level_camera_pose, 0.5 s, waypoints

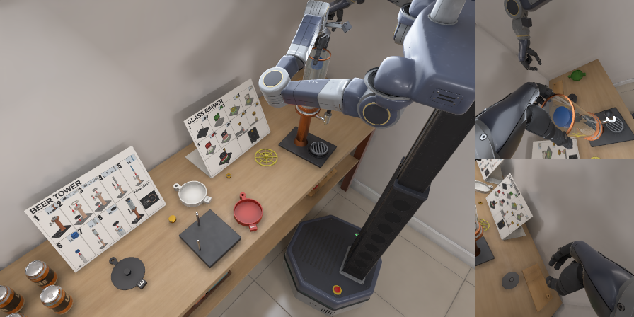R 419 735 1418, 0 100 0, -99 0 17, 20, tips 15 29 124, 24 65 125, 6 65 125, -10 40 66, -21 39 59. L 317 691 1128, 0 100 -1, -45 -1 -89, 88, tips 17 9 124, 21 -94 125, 5 -94 126, -12 -88 122, -28 -89 109. Base. Camera 1196, 0 76 65, 100 0 0
R605684605500600500401500517020t500500500i500500500m500500500r500500500l500500500 L579673532500600499455499411088t500500500i500500500m500500500r500500500l500500500 B500500500

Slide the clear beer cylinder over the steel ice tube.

Ri500501500m500501501 L579673532500600500402500478073t497495501i500505501m500504500r500502500
